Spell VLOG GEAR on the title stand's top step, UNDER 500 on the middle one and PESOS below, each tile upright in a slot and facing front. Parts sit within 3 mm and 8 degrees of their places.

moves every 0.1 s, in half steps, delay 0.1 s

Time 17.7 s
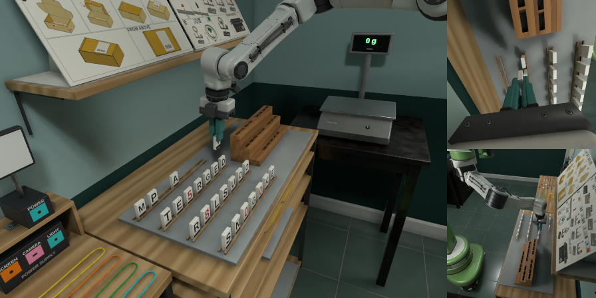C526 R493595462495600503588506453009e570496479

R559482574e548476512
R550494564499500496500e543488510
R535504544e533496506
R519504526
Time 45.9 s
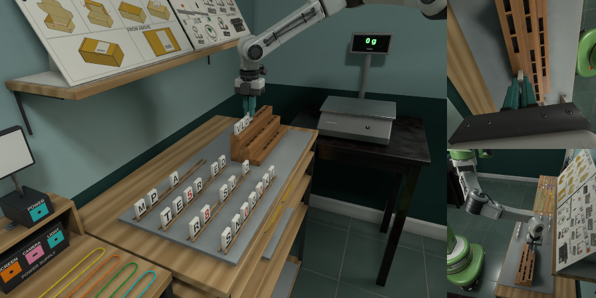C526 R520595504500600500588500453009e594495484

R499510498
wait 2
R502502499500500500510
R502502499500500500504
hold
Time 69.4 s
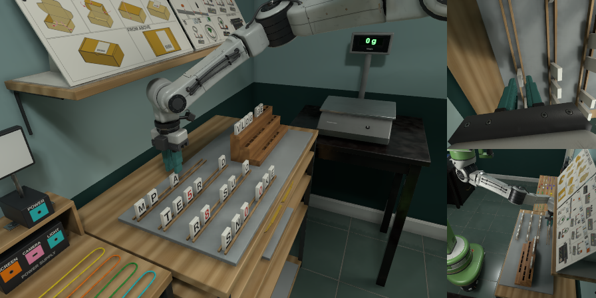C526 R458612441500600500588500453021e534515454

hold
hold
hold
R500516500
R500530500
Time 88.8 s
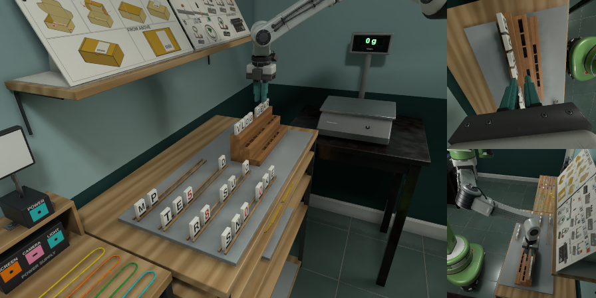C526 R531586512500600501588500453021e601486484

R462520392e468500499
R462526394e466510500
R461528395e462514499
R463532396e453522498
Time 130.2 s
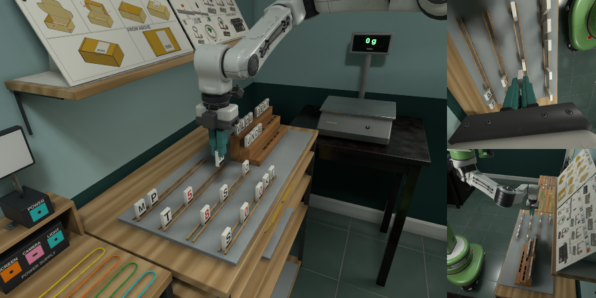C526 R495589425500600500588500453009e559500474

R550486604
R549484602
R549488602e579474519
R549490602e576474514
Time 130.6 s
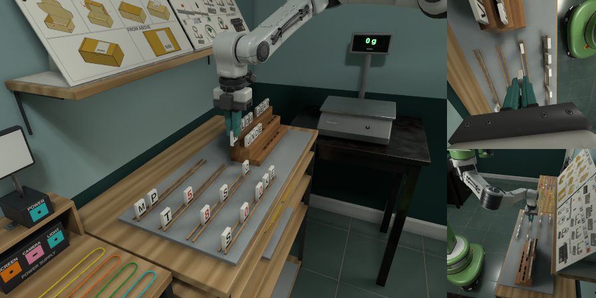C526 R505585446500600500588500453009e577495481

R550494604e570480509
R548496605e569488507
R548498605e560492504
R550502604e555490502
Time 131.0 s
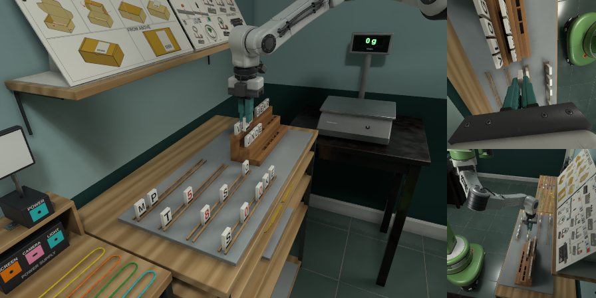C526 R516584468500600500588500453009e593490484

R550508604
R547512603
R545518597
R540526588e521514500
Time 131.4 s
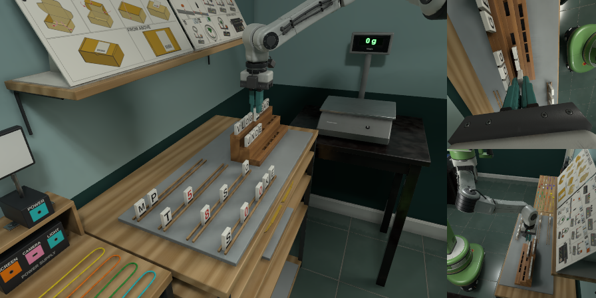C526 R526585490500600500588500453009e604490484

R532534576
R522542558
R512548532
R504550511
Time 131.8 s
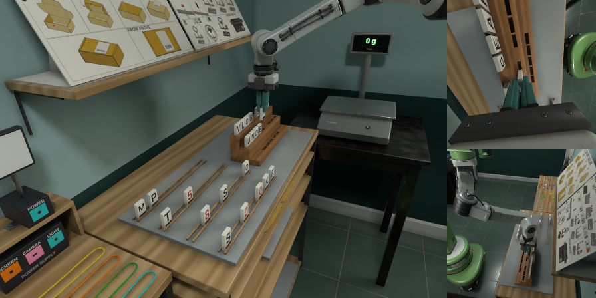C526 R533593506500600499588500453009e607495484

R496540499
R494526494
hold
hold
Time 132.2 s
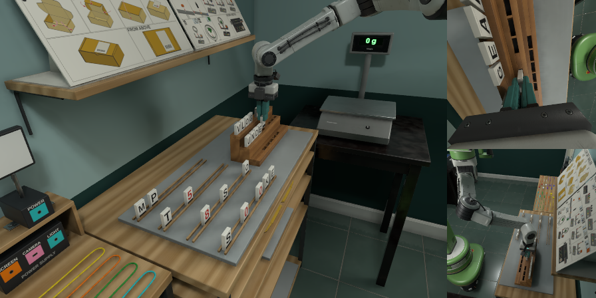C526 R533601507500600500588500453009e605502484

R500500500
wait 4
R500500500
R500506500
R499510498
R499510498
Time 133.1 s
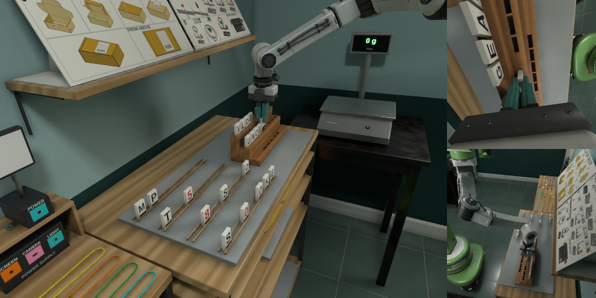C526 R533602507500600500588500453009e605502484

R500510500
R501510502
R500512500
R500510500
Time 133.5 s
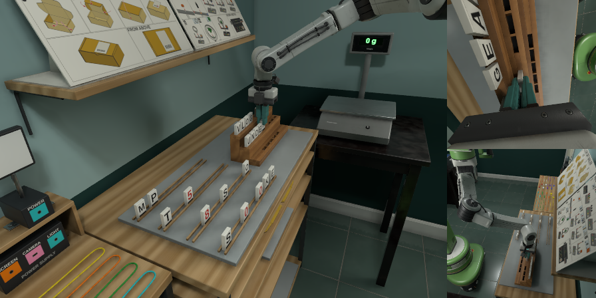C526 R532605507500600500588500453009e604504484

hold
hold
R502500499500500500510
R502500499500500500504
hold
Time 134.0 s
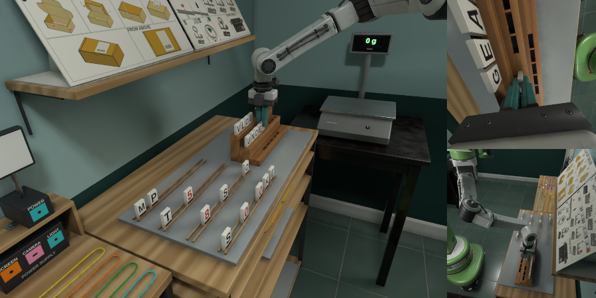C526 R533606507500600500588500453009e604505484

hold
hold
R498500501
hold
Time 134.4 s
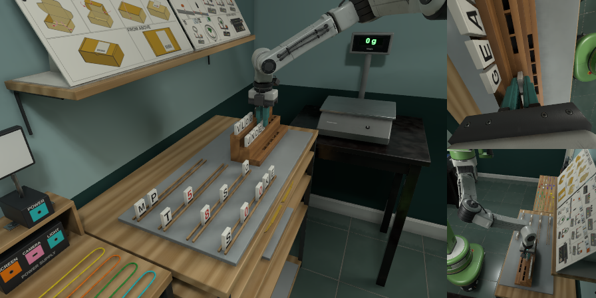C526 R533606507500600500588500453013e604505484

hold
hold
hold
hold
R500474500e503476501
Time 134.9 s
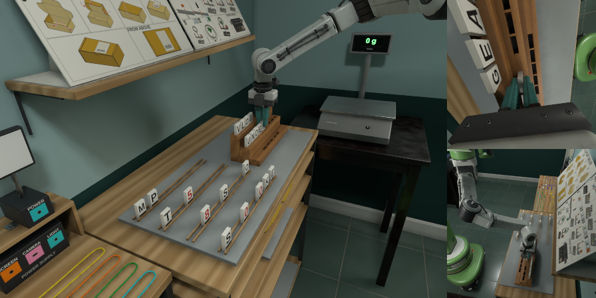C526 R533606507500600500588500453013e604505484

R499450496e509460501
R491444478e505456503
R483456453
R470468432
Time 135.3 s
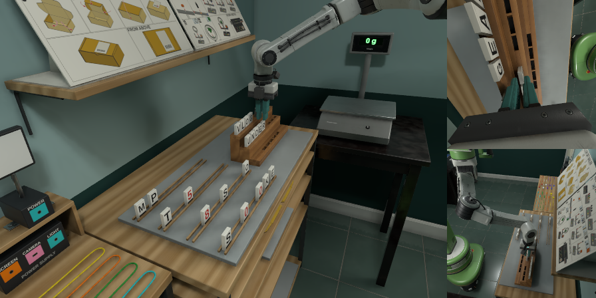C526 R532598505500600500588500453013e605499484

R462478420500500500508
R452492408
R448500401e453506502
R443508399e439508498
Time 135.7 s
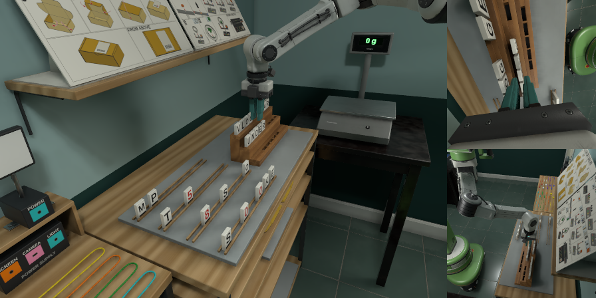C526 R524594489500600500588500453013e601496484

R442514401
R438518404
R435518407
R432520410e417530482
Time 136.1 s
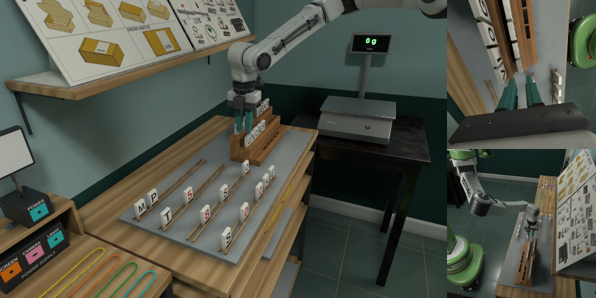C526 R512596468500600500588500453021e588500483

R430524411e411530476
R431526415e413534471
R429528415e413536464
R427528416e413536458
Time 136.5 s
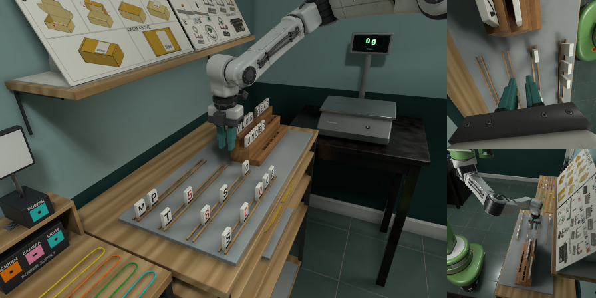C526 R497601450500600500588500453021e570507479

R427528416e413534452
R430528419e419532448
R432526425e426530446
R442522435e438524450
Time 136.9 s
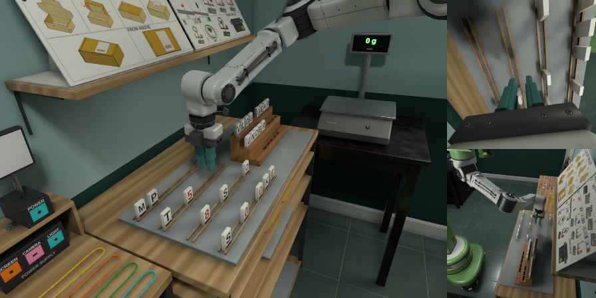C526 R482607432500600500588500453021e551514469

R452520446
R466514465
R481506479
R493502492
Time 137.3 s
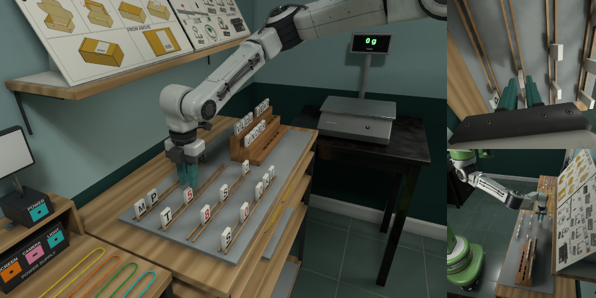C526 R471612421500600500588500453021e540519459

hold
hold
hold
hold
R500514500
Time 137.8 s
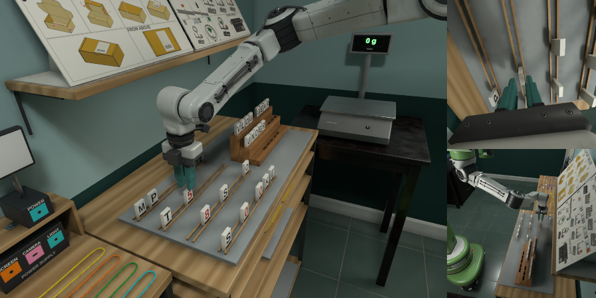C526 R471612420500600500588500453021e539519458

R500530500
R500532500
R501522502
R503512501
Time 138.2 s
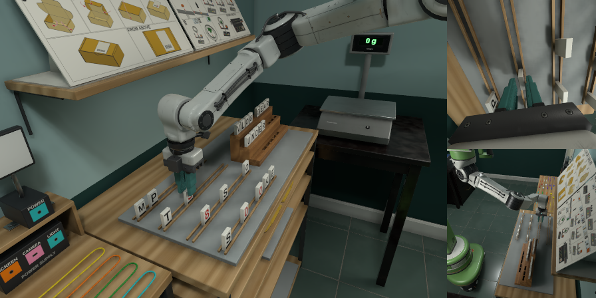C526 R470617420500600500588500453021e539522457

hold
R500500500
R500498500500500500479
hold
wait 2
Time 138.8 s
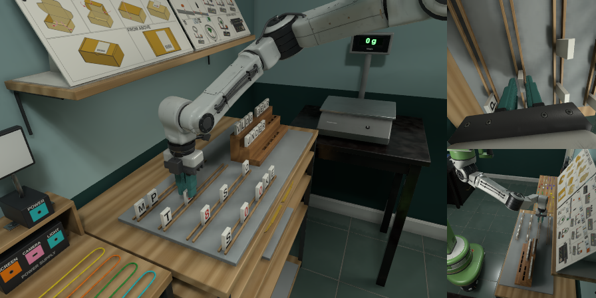C526 R471618420500600500588500453021e539523457

hold
hold
hold
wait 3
R500480500
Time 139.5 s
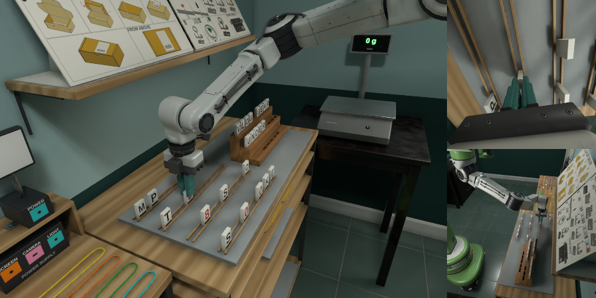C526 R471618420500600500588500453009e539523457

R503460503
R514450519e514464525
R528450535e531458538
R543450556e549460549
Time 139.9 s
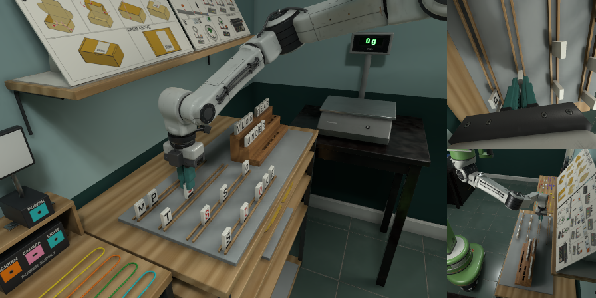C526 R472612421500600500588500453009e541519460

R553452569e564460555
R560456578e572460555
R564458583e577460551
R565462586e584464547
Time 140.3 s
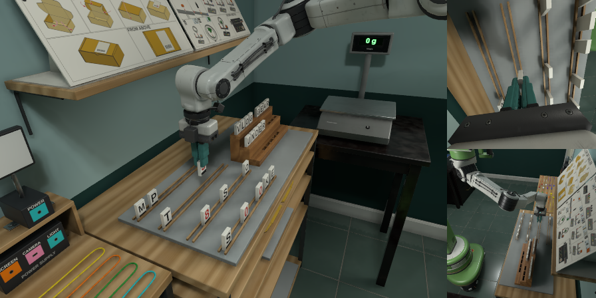C526 R482602435500600500588500453009e553510471

R566464588e587464542
R566468588e582464535
R566472588e582468529
R566474590e581470523
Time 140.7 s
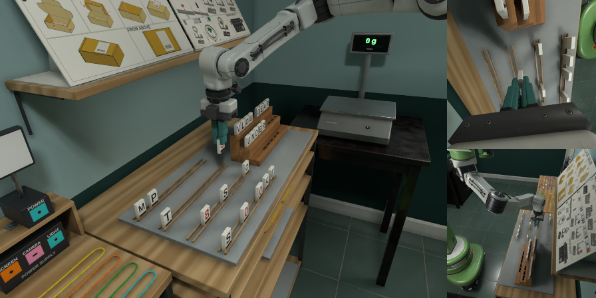C526 R496594453500600500588500453009e571503479

R564476591e577470518
R564480591e576474514
R563482593
R564486595
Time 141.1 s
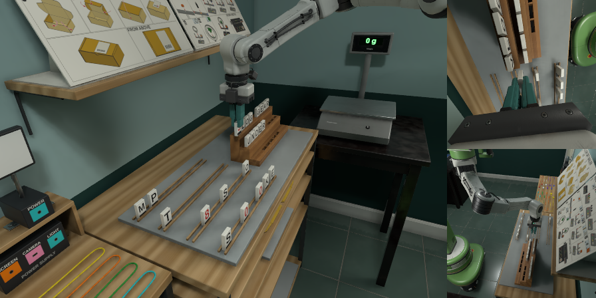C526 R510589472500600500588500453009e588497483

R562488598e559482502
R562494598e552484500
R560500596e548498500
R559508595e539506498
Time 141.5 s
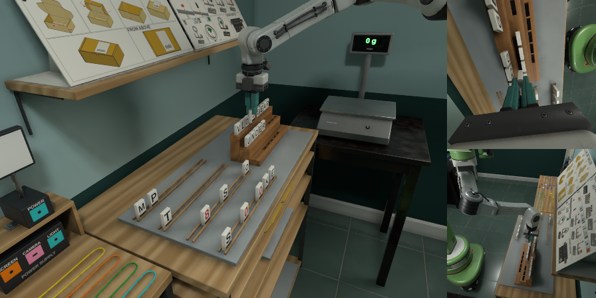C526 R523587493500600500588500453009e601494484

R557518593e531514499
R552530584e519522500
R545534576
R535548558
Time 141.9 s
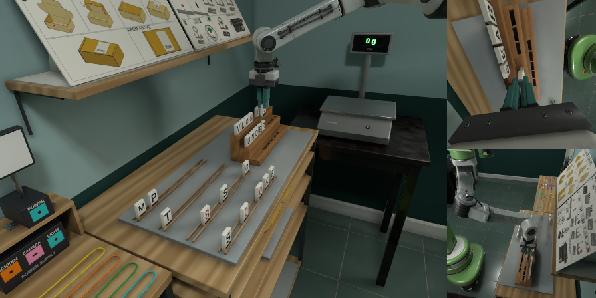C526 R535590512500600500588500453009e608496484

R526546544
R515536527
R507524515
hold
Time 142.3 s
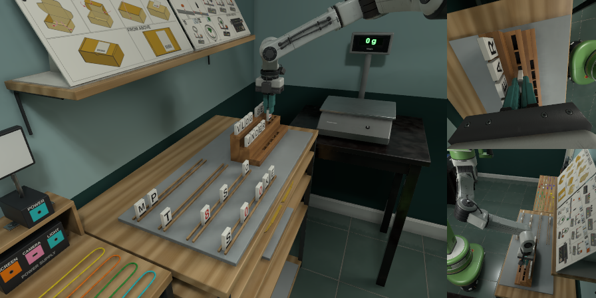C526 R541600522500600500588500453009e608504484

hold
hold
R500500500
hold
hold
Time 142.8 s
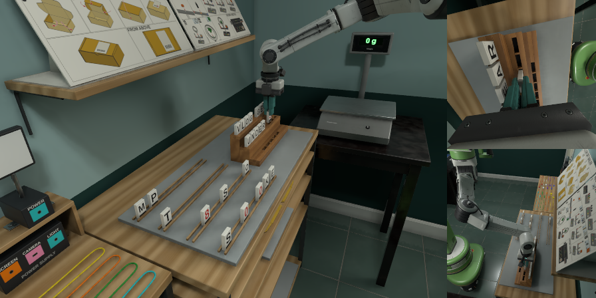C526 R541601523500600500588500453009e608505484

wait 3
R499502498
R499508498
R500512500
R500512500
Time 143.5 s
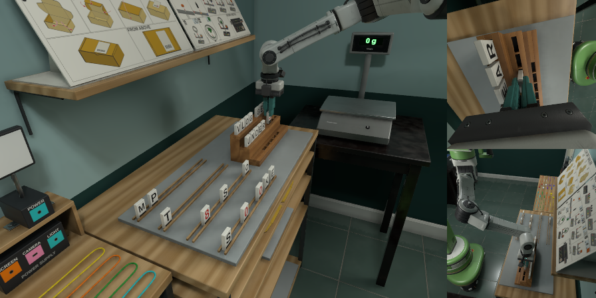C526 R541603522500600500588500453009e608505484

R500510500
R500510500
R500510500
R500508500
